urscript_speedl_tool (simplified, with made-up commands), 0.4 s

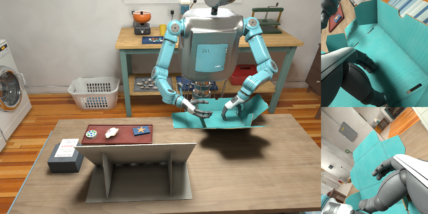R 249 685 981, 100 5 7, 6 17 -98, 65, tips 15 7 124, 21 87 126, 4 87 125. L 411 786 1043, 22 98 2, 97 -22 13, 65, tips 15 -7 124, 21 -87 125, 4 -87 126. Base. Camera 1592, 0 57 82, 100 0 0

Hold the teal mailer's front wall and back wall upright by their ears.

right: speedl(in_tool([-0.039, 0.023, 0.003, -0.01, 0.01, 0.09]), a=5)
right: rq_move(83)
right: set_thumb([0.000, 0.000, 0.000])
right: set_index([0.000, 0.000, 0.000])
right: set_middle([0.000, 0.000, 0.000])
left: speedl(in_tool([0.000, 0.000, 0.000, 0.00, 0.00, 0.00]), a=5)
left: rq_move(62)
left: set_thumb([0.000, 0.000, 0.000])
left: set_index([0.000, 0.000, 0.000])
left: set_middle([0.000, 0.000, 0.000])
set_base([0.000, 0.000, 0.000])
